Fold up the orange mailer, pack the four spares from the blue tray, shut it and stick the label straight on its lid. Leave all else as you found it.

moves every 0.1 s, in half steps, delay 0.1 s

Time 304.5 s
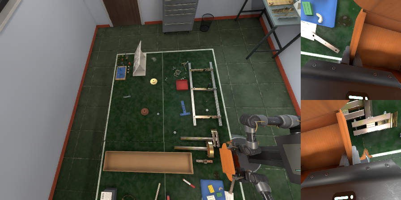C568 R666863252479598500503501600009e668765303 L665863199480598500502501600009e672769146

R550582500502498500500 L554580502
R532590501 L534586503502500500500
R514588501 L516586501
R504582500e504564492 L506580502e506562502
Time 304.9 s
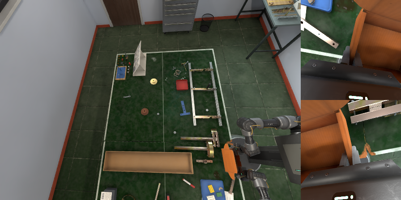C568 R674881252479598500502500600009e668780299 L673881200480598500502501600009e671784149

R502570500 L504570500e508552502
R502552500500500500500 L502552500e508540500
R502536500500500500510 L502536500500500502510e506532498
R500520500500500500507 L500518500500500502507
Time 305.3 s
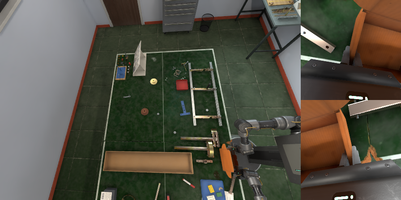C568 R674892252479598500501500600009e669789298 L673892199480598500502500600009e672793149

R500514502502500500527 L500510502500500500523
R498506502500500500500 L498498500
R498492500 L500492500
R500490500 L502490500
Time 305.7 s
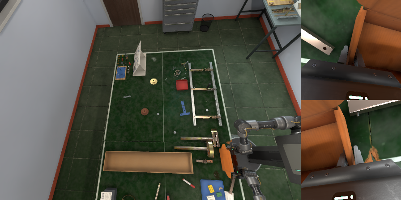C568 R674893252479598500501500600026e669790298 L673893200479598500502500600036e673794149

hold
hold
hold
hold
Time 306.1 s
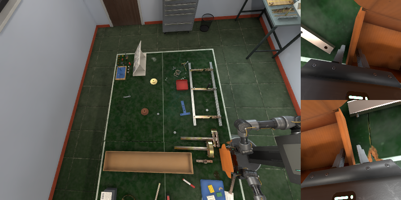C568 R674893252479598500501500600036e669789298 L673893200479598500502500600036e673793149

L500500500
hold
hold
hold
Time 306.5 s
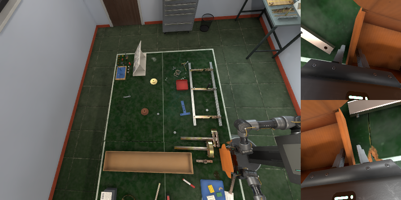C568 R674893252479598500501500600036e669789298 L673893200479598500502500600036e673793149

hold
hold
L502498498
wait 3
R500466500 L500468500
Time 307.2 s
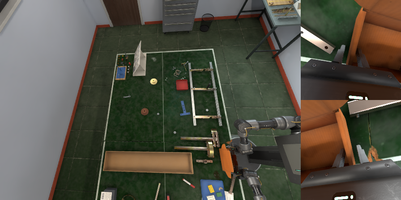C568 R674893252479598500501500600036e669789298 L673892199479598500502500600036e673793149

R500434498 L500436502
R500418496 L500420504
R502426494 L502428508500498500500
R501452476 L501452524
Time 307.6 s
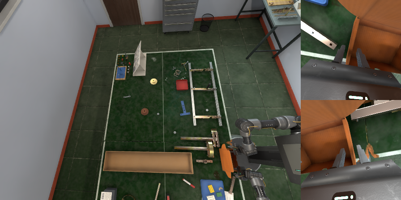C568 R674878252479598500501500600036e668778299 L673878200479598500501500600036e671783149

R501482460 L499482540
R499510468 L499510532
R497522484 L499522516
R500524496 L500524504
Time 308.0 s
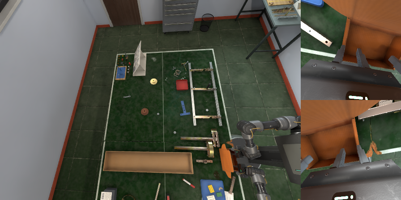C568 R674879246479598500501500600037e668778293 L673879206479598500501500600036e670783155

R500520498e502510492 L500522500
R502520500e502510494 L500522500e500512500
R502524500 L500524498
R502524500 L500524498
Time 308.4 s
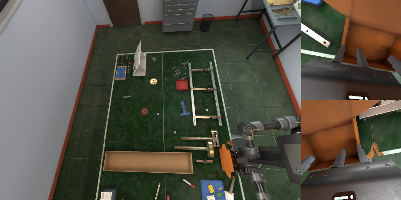C568 R674879245478598501501499600037e668779291 L673879206478598499501501600036e670783157

R500524502
hold
hold
R506488502 L506486498
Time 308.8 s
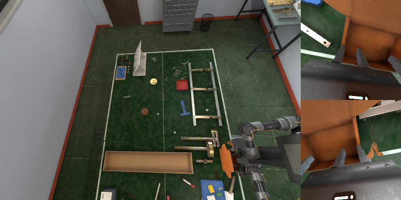C568 R674879245478598502501498600036e668779291 L673880206478598498501502600036e670783158

R512456506 L512452492506500498503e499448484
R509444530492500498500 L509428462e504422454
R508452556486498501500 L509420428502500500507e515424421
R505474576484496501500 L504428402500500502500e530438387
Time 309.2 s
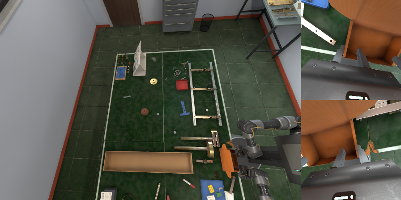C568 R676870253479598495500505600036e668771300 L675866196479598500501500600043e671771149

R499490584482496501500 L494440390500500502510e545448368
R493494584482496499500 L472452387500500502500
R495494584482496499500 L450462392500500502516
R497494584484496501500 L425476407500498506500
